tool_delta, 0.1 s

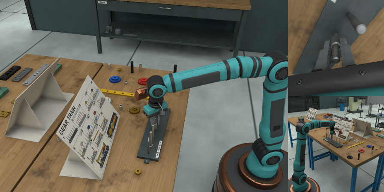R 56 893 963, 0 100 0, -85 0 -53, 18. Base. Camera 1818, 0 60 80, 100 0 0

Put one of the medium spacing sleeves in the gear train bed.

R500500526500500500491 B500500500
